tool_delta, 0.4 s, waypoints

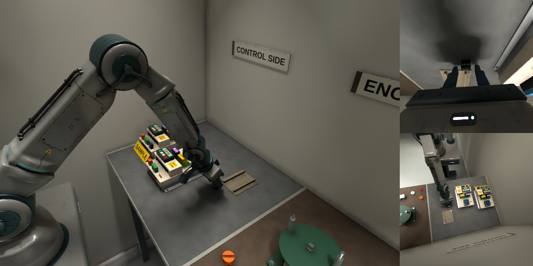R 45 640 678, 32 91 28, -66 0 75, 40. Camera 670, -1 53 85, 100 2 0

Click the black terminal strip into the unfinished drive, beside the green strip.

R504499511500500500500
